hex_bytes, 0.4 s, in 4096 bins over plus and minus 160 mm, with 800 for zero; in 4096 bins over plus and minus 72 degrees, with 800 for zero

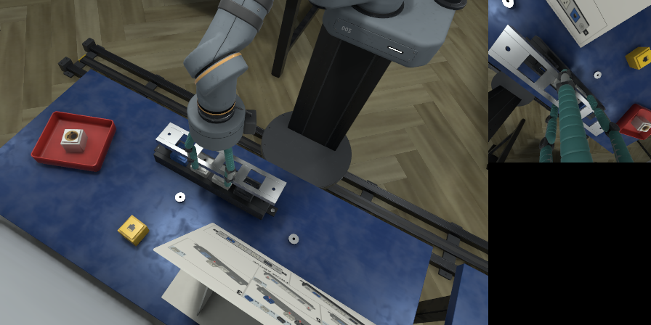R -10 645 350, 1 100 -1, -49 0 -87, 81. Camera 751, 7 87 48, 100 -8 0

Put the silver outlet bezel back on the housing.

76D81797780080080074E
